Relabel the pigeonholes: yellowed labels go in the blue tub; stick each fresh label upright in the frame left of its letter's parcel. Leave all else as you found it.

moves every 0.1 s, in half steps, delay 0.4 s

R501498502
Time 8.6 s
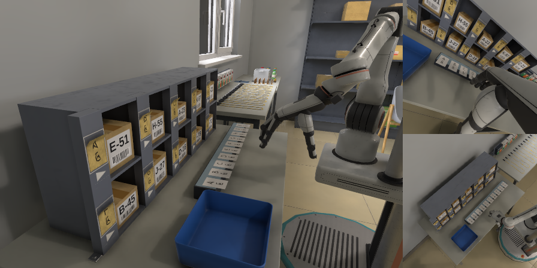C521 R575582438500600501415500553136t521485675i530648677m506649678r482650673l460647646e674480493

hold
Ri501500500m501500500r500485502l500497502
Ri503500500m502500500r501441491l502469509
Ri503500500m503500500r502417458l509424494
Rr503432425l510415454
Rr502470436l506448436
Rl501487452
Rr501500492l500501482
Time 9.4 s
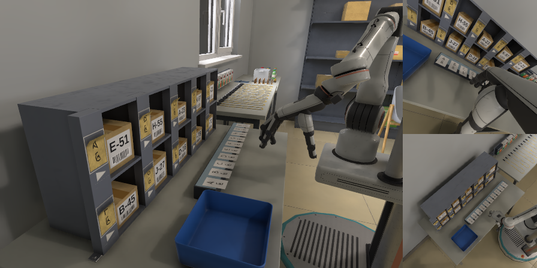C521 R575582438500600501415500553136t521485675i533648677m508649678r483586659l464606654e674480493

Ri501498501r501500497l501502492
R491494500502500504500t500506501i501491501m500494500
R477486498503498507500t500511502i500486501m500488500
R458474496506496513500t500512501i500489500m500488500
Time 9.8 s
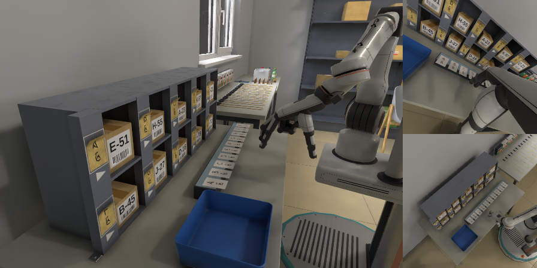C521 R575582438500600501415500553136t521484675i533648677m509649678r486557596l469554589e674480493

R440464491509496518500t500512500i500490499m500488500
R428458488510496522500t500510500i500489500m500488500
R419452488512496525500t500511500i500488500m500488500
R417452489512496525500t500511500i500487500m500488500
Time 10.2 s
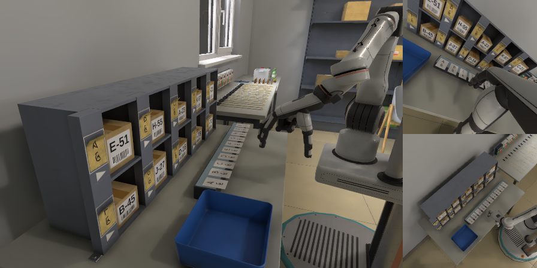C521 R570579437495600503414494551120t521495677i533634678m509638678r486557594l470556585e672479491

R414450488511496528500t500510500i500488500m500488500
R413450486512494530500t500510500i500488500m500488500
R414450488514494529500t500510500i500488500m500488500
R414452488513494527500t500510500i500488500m500488500
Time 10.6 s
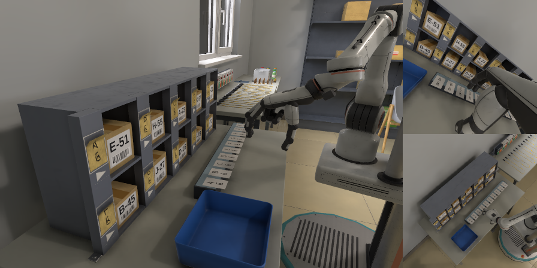C521 R552569434478597511415476547091t522509677i534619678m509623678r486557594l470556585e666479484

R414454488511494528500t500510500i500488500m500488500
R414454488511496528500t500510500i500488500m500488500
R414452488512494530500t500510500i500487500m500488500
R417452489514494529500t500511500i500487500m500488500
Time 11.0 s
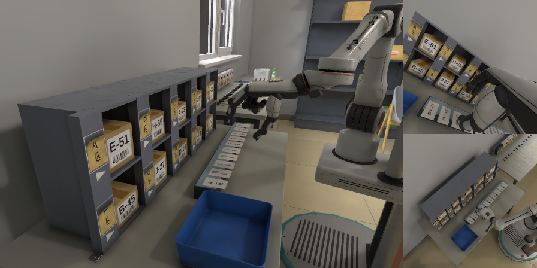C521 R531558431459589519420455540062t521522677i534603678m509607678r486557594l470556585e658481477

R414452488514494529500t500511500i500488500m500488500
R413454486511494528500t500512500i500494500m500488500
R413454489511494528500t500512500i500496500m500494500
R421456492511494528500t500512500m500496500
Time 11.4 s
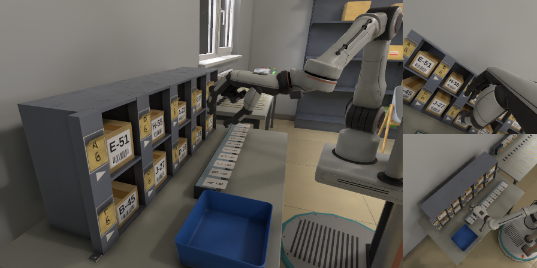C521 R511547428442578524429437532034t522534677i534587678m509591678r486557594l470556585e648484470

R427460491510494526500t500505498i499496498m500496498r500501499l500500499
R443468492508496521500t501515495i498491497m500491496r500501497l500500496
R460476495507496514500t500503499i500499499m500499499r499500500l500499500
R479486499504498509500t501510498i500497499m500497499r499500498l500500499
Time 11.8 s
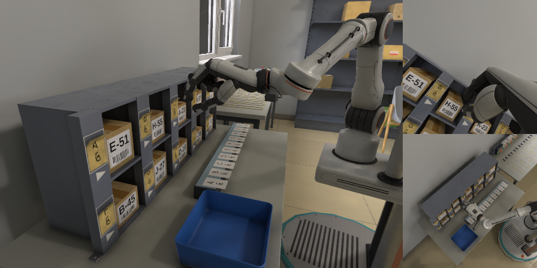C521 R491537425428563528441422523010t522549677i534580679m509581678r486557594l470556585e637489464

R494494501501498506500t501516495i499494498m500495498r500500496l501501497
Rt502518493i498492497m499492496l501501496
Rt499493503i501504502m500505503r500500503l500500502
Rm500506503r500500503l500500502
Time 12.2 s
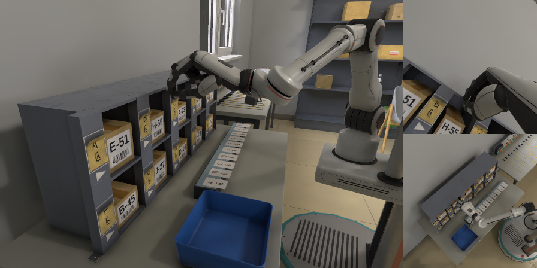C521 R481532423421554529449416518000t522558675i533575676m509576676r486557592l470555583e631492461

Ri501504501r500500503l500500503
Rr500500502l501500502
R504496503
Rt500499500l500499501
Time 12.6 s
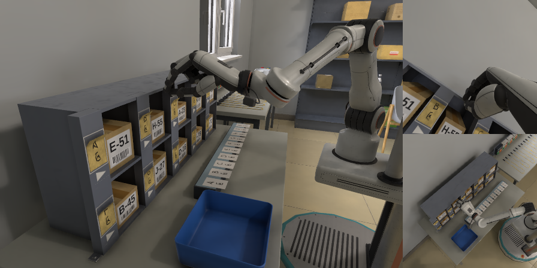C521 R481531423420553529450415518000t521557676i534578678m509577678r486557592l469556583e631493461

R504496503
hold
hold
B500501500
B497507500
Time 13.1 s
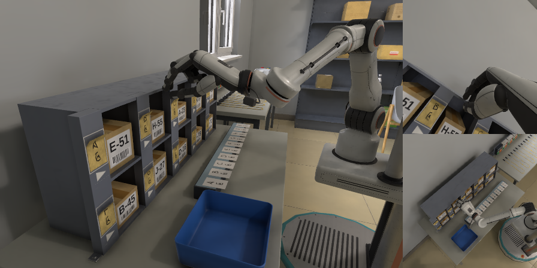C521 R481531423420553529450415518004t521554677i534579678m509579678r486557594l469555585e631492461

B492517500
B486529500
B482539500
B479547500
B477552500
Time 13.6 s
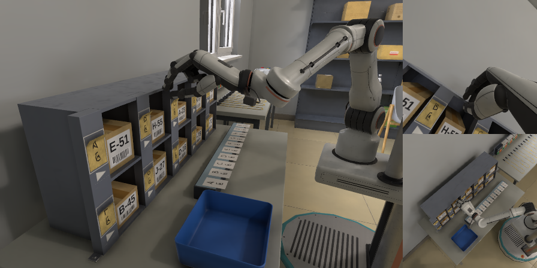C521 R481531422420553528450415518004t521554677i534579678m509579678r486557594l469555585e631492458

B475556499
B474556499
B475554500
B476551500
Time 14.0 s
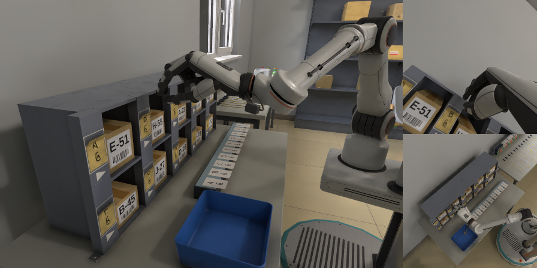C521 R478531401420553528450415518004t521554677i534579678m509579678r486557594l469555585e628492436

B479545500
B484536500
B489526500
B493515500
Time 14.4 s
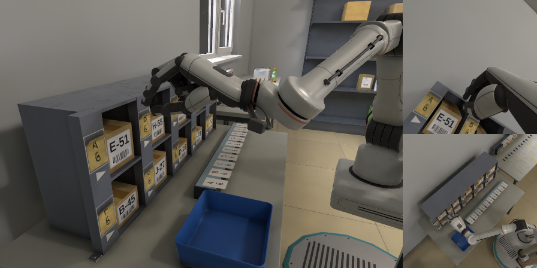C521 R475531375420553529450415518004t521554677i534579678m509579678r486557594l469555585e625492409

hold
hold
hold
hold
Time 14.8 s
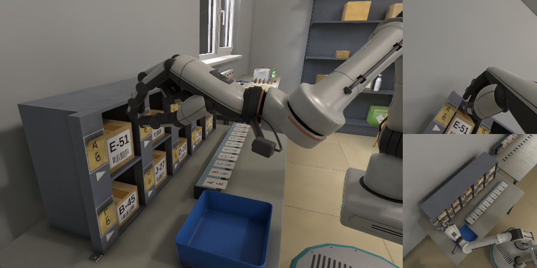C521 R473531359420553529450415518004t521554677i534579678m509579678r486557594l469555585e623492396

hold
hold
R503498501
hold
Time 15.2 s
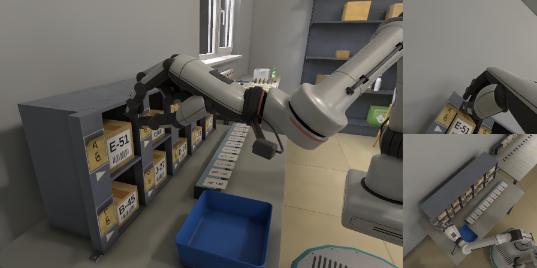C521 R473531359420553529450415518004t521554677i534579678m509579678r486557594l469555585e623492396

hold
R489510505
R475522512
R463534516
R459536517
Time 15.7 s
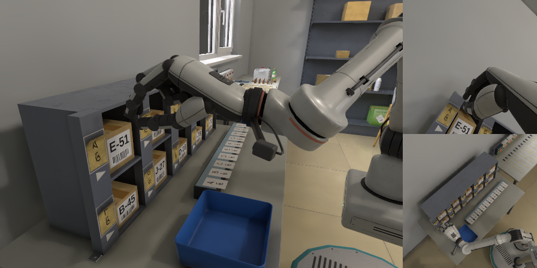C521 R473531358420553529450415518004t521554677i534579678m509579678r486557594l469555585e623492396

R465532515
R477518511
R490508507
R499502503
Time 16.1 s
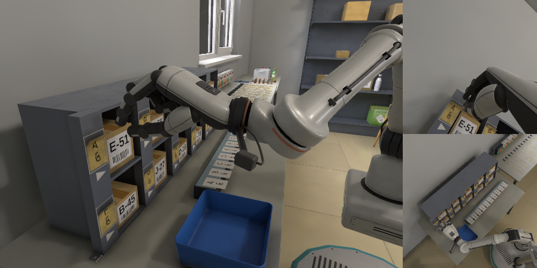C521 R466538361420553529450415518004t521554677i534579678m509579678r486557594l469555585e617496394

hold
hold
R488500503
R475502508
